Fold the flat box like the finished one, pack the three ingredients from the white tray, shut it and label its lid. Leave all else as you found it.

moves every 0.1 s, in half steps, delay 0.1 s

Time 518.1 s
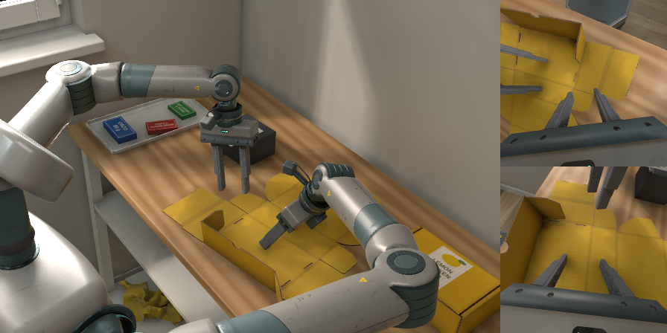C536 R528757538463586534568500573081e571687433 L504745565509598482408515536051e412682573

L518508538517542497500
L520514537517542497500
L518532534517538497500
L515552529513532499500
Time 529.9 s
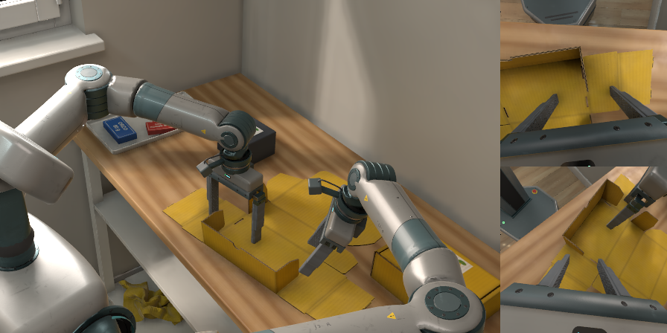C536 R544741504467592520525488596069e578678406 L504758547500600500427500568128e423683570

R528508516502458485500
R530510515502458485496
R531510517503458482500
R531510517503456482496
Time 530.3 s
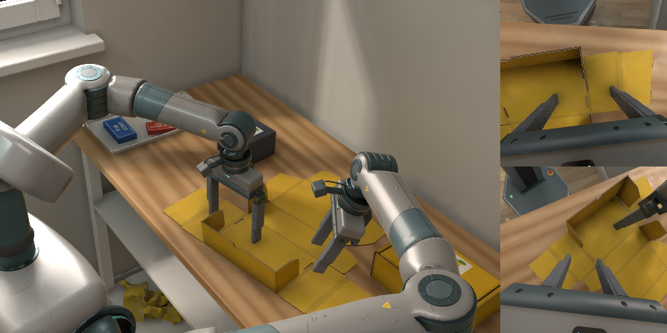C536 R549742506471595514499485599062e577678412 L504758547500600500427500568128e423683570

R529508518503456482500
R531508517503456482497e490494534
R531508517503456482500
R532508518503456482496
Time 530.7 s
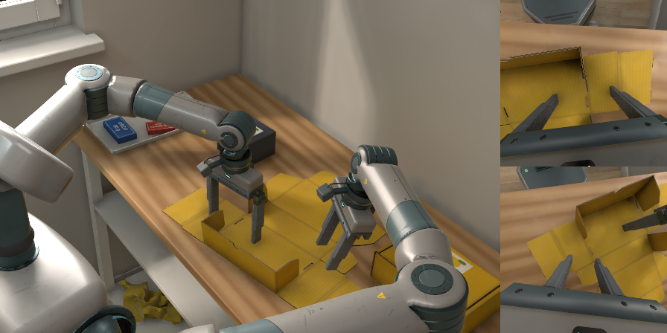C536 R554744509478597510473484595055e576678418 L504758547500600500427500568128e423683570

R532508518503456482500
R532508518503456482496
R535510519504456484500
R533514520504458484497
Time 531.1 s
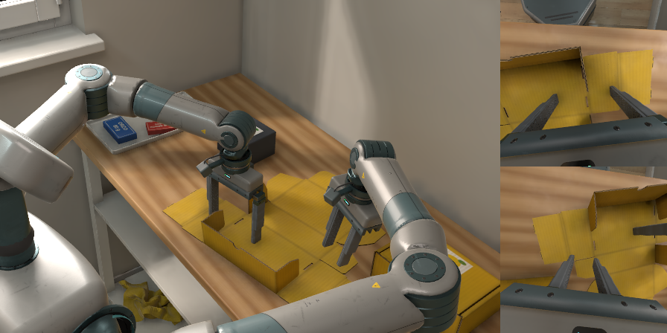C536 R559745512485599507449487585047e574677422 L504758547500600500427500568128e423683570

R529532518502462485500
R525550515502470487500
R517562509502480492500 L499528498
R508562505 L499530498500502500500
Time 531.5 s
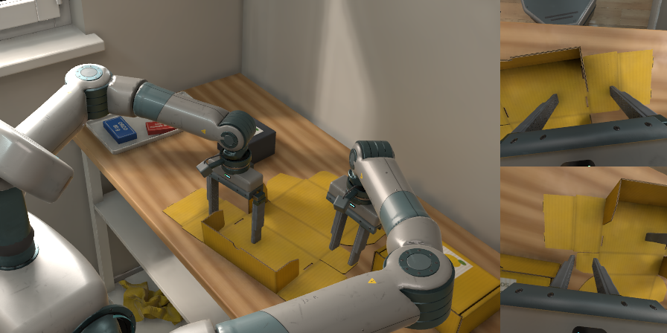C536 R564749514492600506431490571044e573679426 L504758547500600500427500568128e423683570

R499546505501496497500 L501530497
R492528510499500498500 L501532497500504500500
R488512512
R490504511 L502532496498506501500
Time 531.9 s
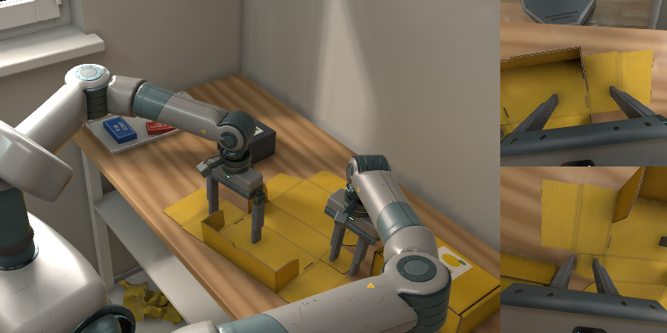C536 R565758515494600506427491568044e573684427 L504758547500600501427500568128e423683570

R492500507
L504532495498508501500
R494496506500500500500 L504532495500508500500
R492494507
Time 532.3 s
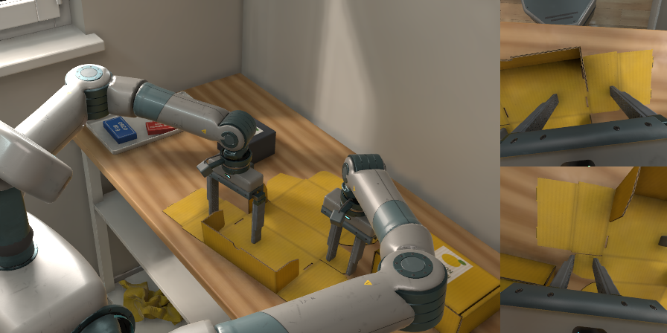C536 R564758517495600505427492568045e573684429 L504758547500600500427500568128e423683570

R493486509500500500500
R492478510500500500500
R488468512499500498500e491478517
R487466513e491476519
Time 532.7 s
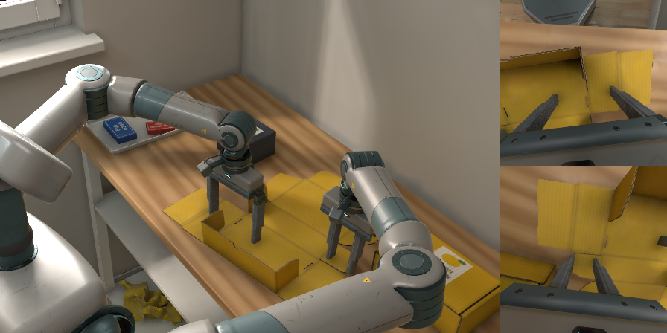C536 R563757517496600505427494569046e572683429 L504758547500600500427500568128e423683570

R487468510497500499500e490476518
R496474505500500500500
R505492497506500506500 L501532497500506500500
R515512486512500512500 L499532498500504500500
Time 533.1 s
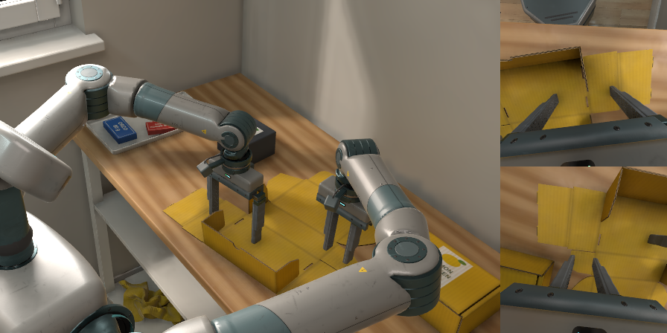C536 R561751519497600504427495569044e571679432 L504758547500600500427500568128e423683570

R523532480515500517500 L499530498500502500500
R523540477516500519500 L497528499500500500500
R515530486514500515500 L497526499
R503516498513500513500
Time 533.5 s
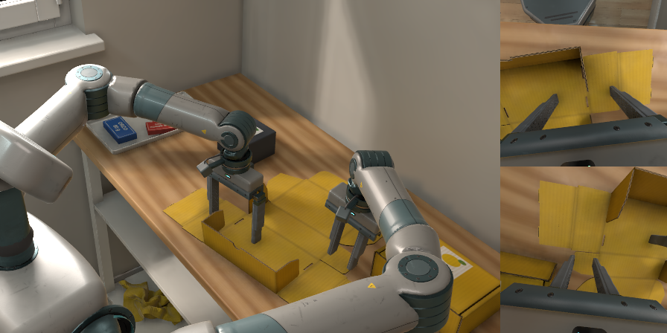C536 R564755516489599510428485568044e574683424 L504758547500600500427500568128e423683570

R491498508514500515500
R485488514519500521500
R483472515523500523500
R484458516524500525500
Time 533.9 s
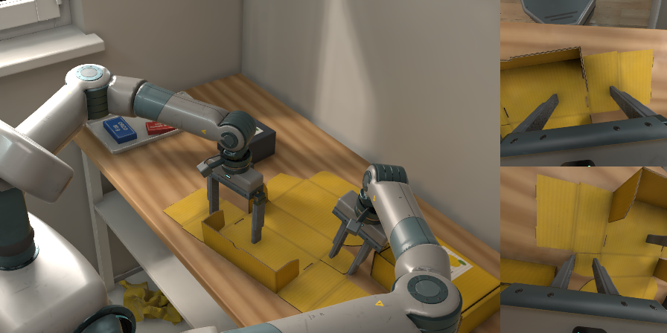C536 R564756516481596518430473566044e576687419 L504758547500600500427500568128e423683570

R481450518517500518500
R474448527
R465452539503500505500
R456458552501500502500
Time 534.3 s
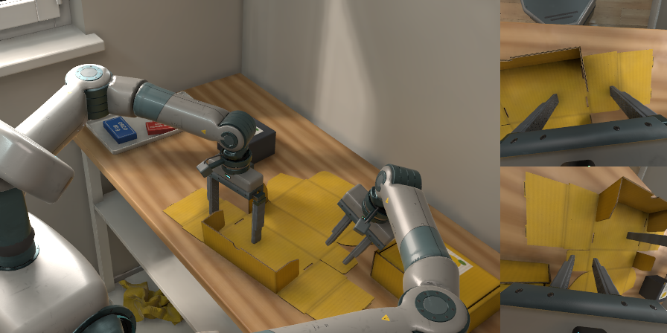C536 R561749519470591529434459562044e577689415 L504758547500600500427500568128e423683570

R452472561e479480563
R452488564500500500490
R456510563498500497500
R462528557494500494484
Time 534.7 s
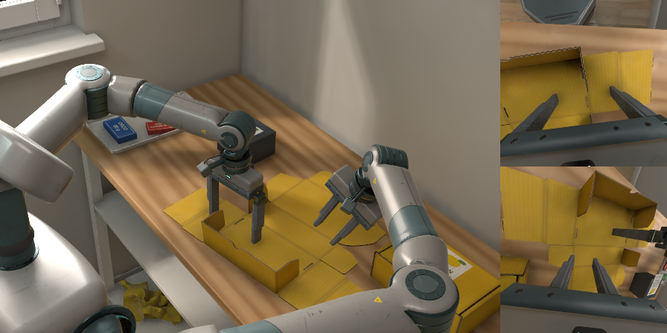C536 R554743528469591529434458562035e575686424 L504758547500600500427500568128e423683570

R470544543493500492500
R478554529492500491496
R486554515493500492500
R490546511494500494500
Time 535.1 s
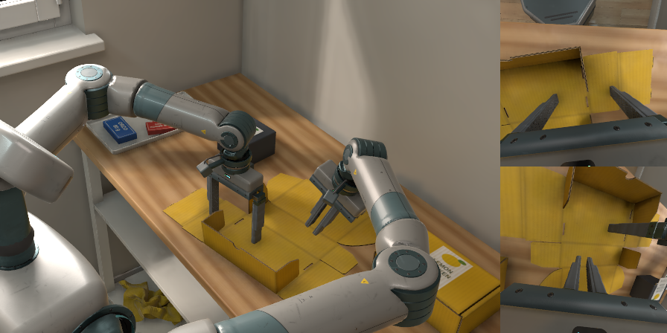C536 R549749536473593526433462564015e571687434 L504758547500600500427500568128e423683570

R494536506
R496524505
R498514501
hold
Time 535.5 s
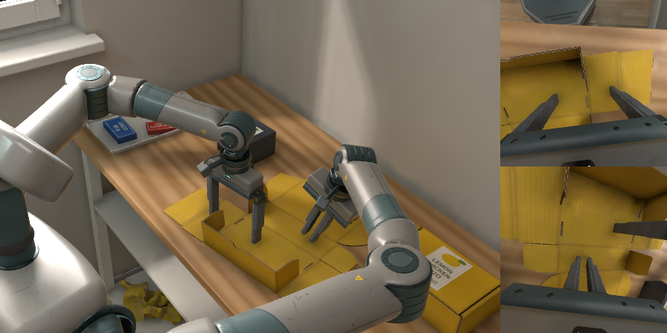C536 R547756537475594523432466564015e569689437 L504758547500600500427500568128e423683570

R500502500
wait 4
R501502502
hold
hold
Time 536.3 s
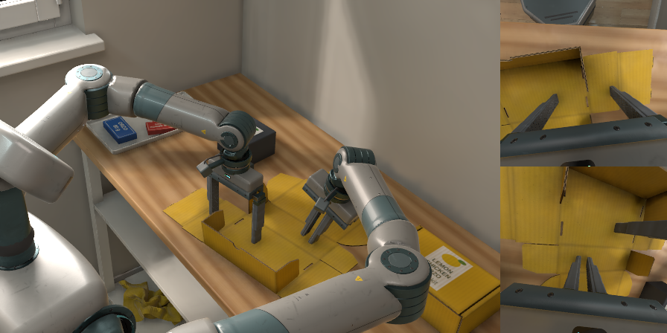C536 R547757537475594523432466564015e569690437 L504758547500600500427500568128e423683570

hold
R504488495500500500530
R513476487499500498500
R529476467493500492500
R542482449490500487500
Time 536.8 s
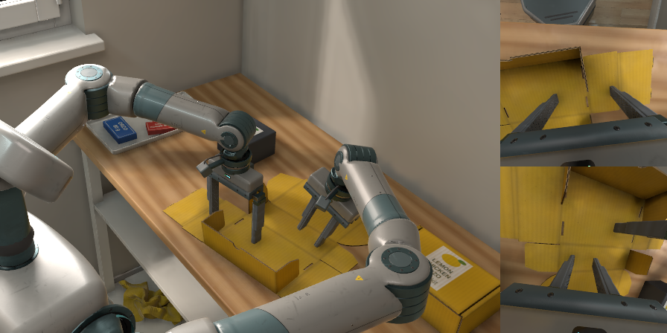C536 R548755536475594523431466565045e569689437 L504758547500600500427500568128e423683570

R557488427482500481500
R571494412477500477500e512456465
R573502411476500475500e510464471
R564512420478500478500e509474472
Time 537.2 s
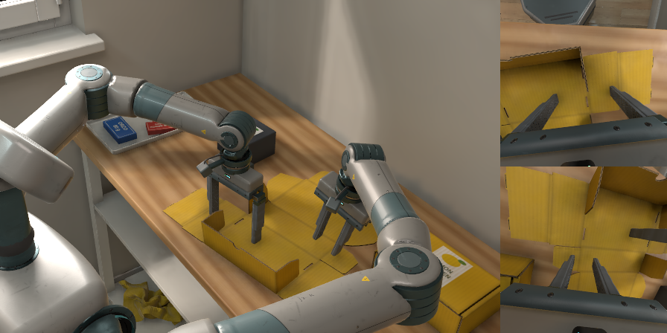C536 R558753525485598514429480567045e571684431 L504758547500600500427500568128e423683570

R545526446 L499528498
R526534469490500492500 L499530498
R507532489 L499532498498502501500
R498522501 L501534497
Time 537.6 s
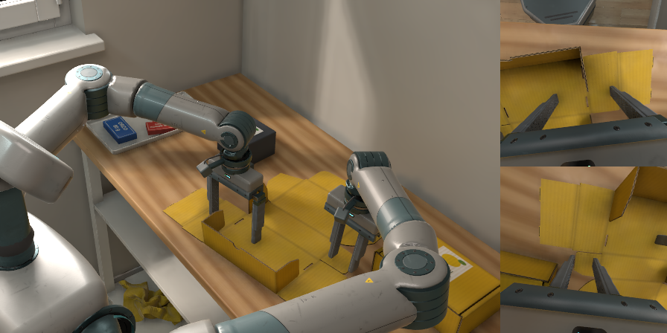C536 R565757516493600506427491568045e573681427 L504758547500600501427500568128e423683570

R492510507499500498500 L501534497498504501500
R492504510
R492502510 L502534496500506500500
R492502510
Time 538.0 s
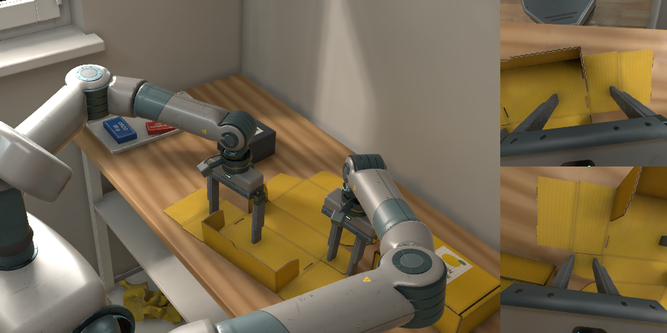C536 R564758517495600505427492568045e573682429 L504758547500600500427500568128e423683570

R492500510
R492500510
hold
hold
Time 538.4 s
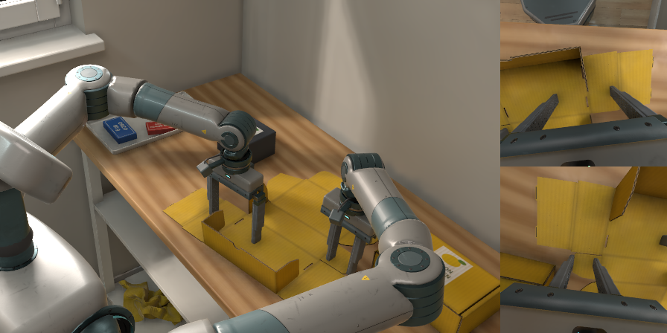C536 R564758517495600505428493569047e572682430 L504758547500600500427500568128e423683570

hold
R488500512
R487500513
R485498514
R485494514502500503506
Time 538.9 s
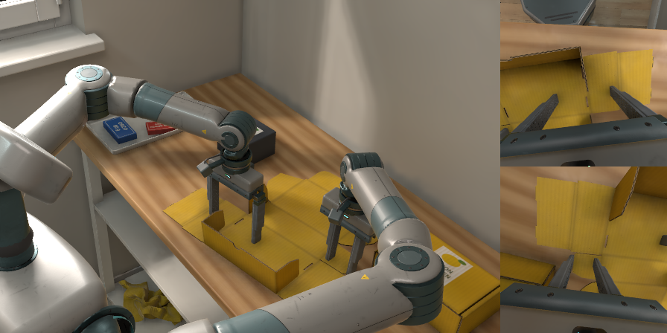C536 R564758517496600504428494569048e572682430 L504758547500600500427500568128e423683570

R485486514
R484478516502500503500
R482472517503500501500
R481468518503498501500
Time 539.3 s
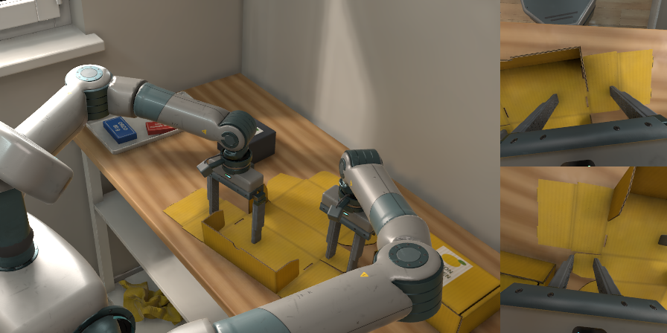C536 R563757517497600503428496569048e571681431 L504758547500600500427500568128e423683570

R481468518503498501500
R482474517505498504500
R491490508510500508500 L502534496
R503510498514500515500 L501534497500504500500
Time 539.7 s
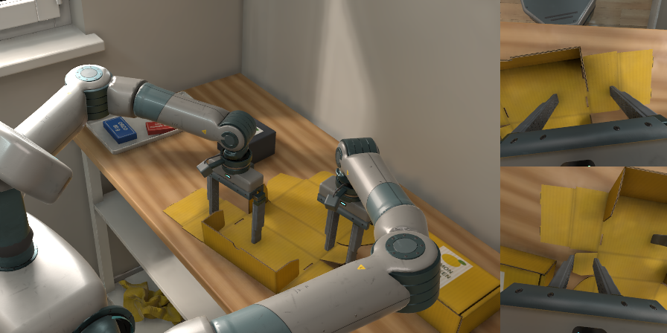C536 R562751518498600502427497569047e570678433 L504758547500600500427500568128e423683570

R513530490518500519500 L499530498500502500500
R517540485519500521500 L497528499500500500500
R511532491517500518500 L497526499
R504518495513500513500
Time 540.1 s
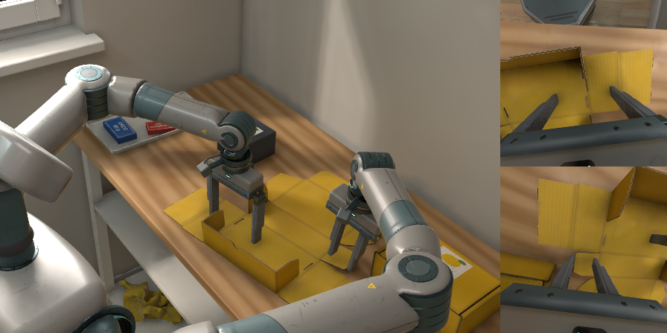C536 R564755517489599511428484568044e574682426 L504758547500600500427500568128e423683570

hold
R498500501
hold
hold
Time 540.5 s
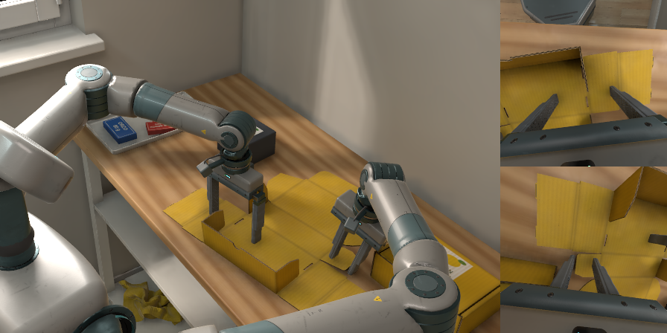C536 R564757516484598515429478567044e576686421 L504758547500600500427500568128e423683570

R494496506508500509500
R487490510517500518500
R485476514523500523500
R483462515524500525500
R477452520518500519500
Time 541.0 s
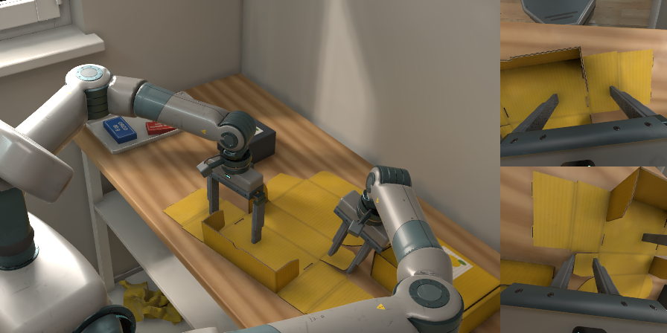C536 R564755517477595522431469565045e577688417 L504758547500600500427500568128e423683570

R469448530
R462450541e491476531
R456454552
R452468561
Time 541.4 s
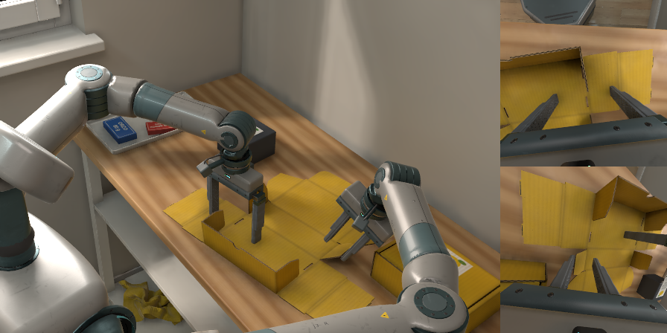C536 R560748521470591529434458562044e577688416 L504758547500600500427500568128e423683570

R453486565500500500490
R457508565496500498500
R462526557494500494475
R470544543493500492500
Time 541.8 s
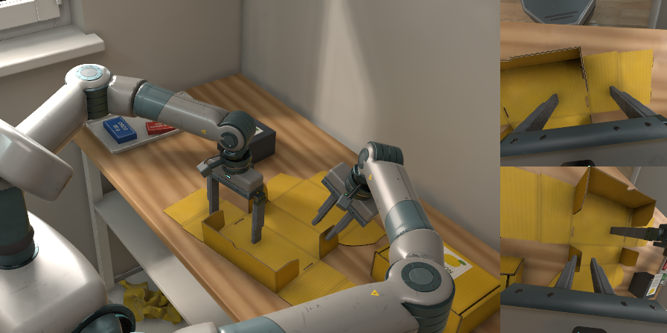C536 R552744531470591529434458562034e574685427 L504758547500600501427500568128e423683570

R478554529493500492496
R485554518495500491500
R490548511496500493500
R494536506
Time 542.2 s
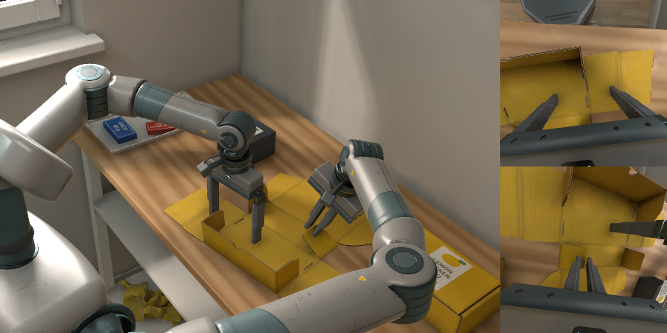C536 R548751537473593525432464564014e570687435 L504758547500600500427500568128e423683570

R497526502
hold
hold
hold
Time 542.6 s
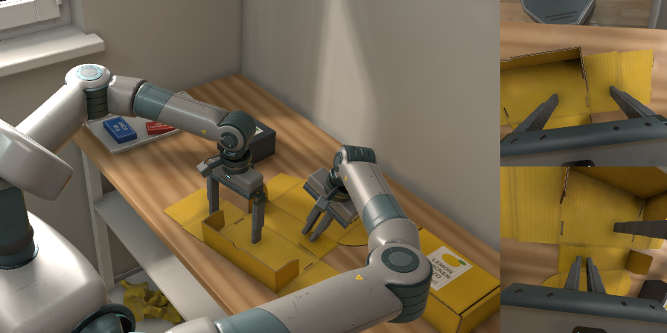C536 R547755537475594524432466564014e569689437 L504758547501600501427500568128e423683570

R501484502498500501517
R505460501497500499523
R523446491491500493500
R535442484487500487497
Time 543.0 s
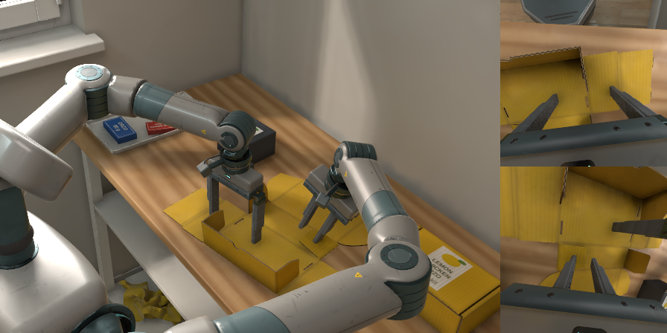C536 R548753538476594523431466565037e569688437 L504758547500600500427500568128e423683570

R545462473474498480500
R548484467464498479497
R549500464457498479500
R548508463457498479500
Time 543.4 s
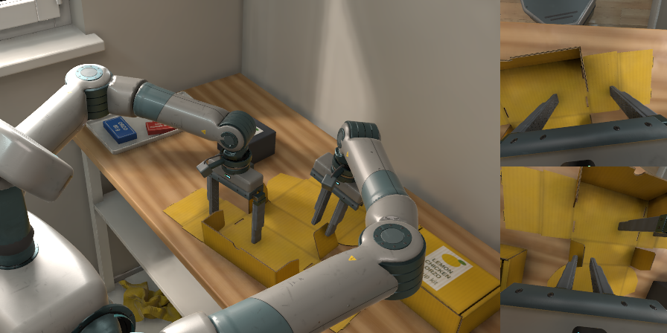C536 R555747533485598509428482568031e566680441 L504758547500600501427500568128e423683570

R536504474469498483500
hold
R508500493
R502500496497500499495
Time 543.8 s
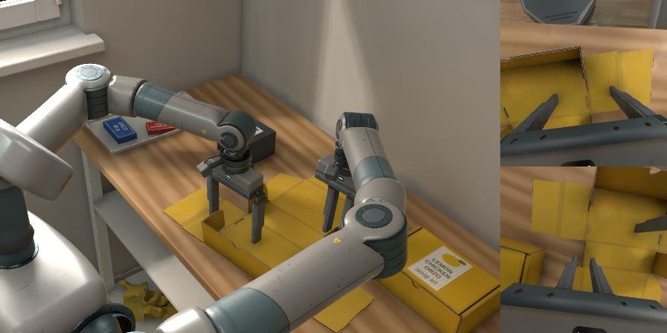C536 R560747530493600493427499568031e561678449 L504758547500600500427500568128e423683570

hold
hold
R500500500500500500495
hold
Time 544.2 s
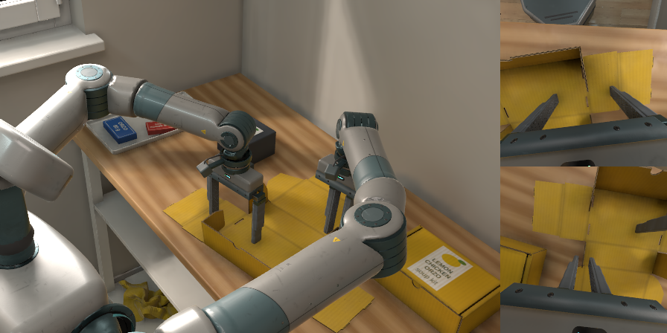C536 R560747529493599492427500568020e561677449 L504758547500600500427500568128e423683570

R500500500500500500495
hold
hold
R498500501500500500495
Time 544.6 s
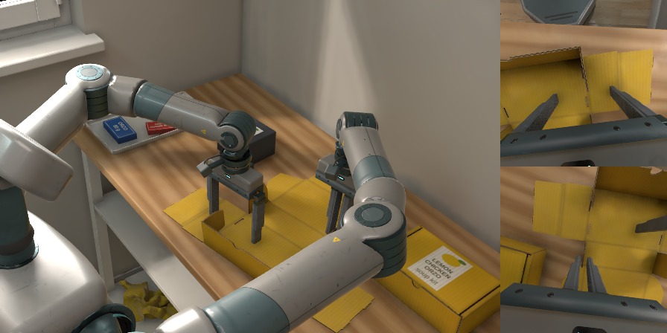C536 R560747529493599492427500568016e561677449 L504758547500600500427500568128e423683570

hold
R500500500500500500497
hold
R500500500500500500497
